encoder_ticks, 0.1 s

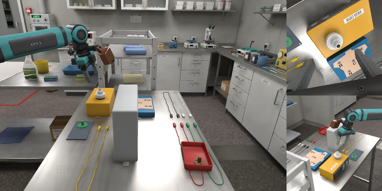R joints -40 12 71 0 79 62, 661 502 1106, 24 20 -95, 34 90 27, 82. Base. Camera 763 -503 1398, 15 91 -38, 99 -16 2
1594,2188,2852,2049,2945,2750,82,0,0,2048

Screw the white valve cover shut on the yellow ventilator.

done
